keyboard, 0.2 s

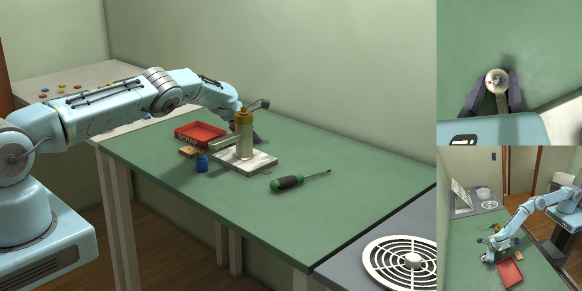R 98 664 1493, 56 80 22, 36 1 -93, 39. Base. Camera 680, -2 42 91, 100 4 0

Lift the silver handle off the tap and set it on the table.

> r2 s1 z14
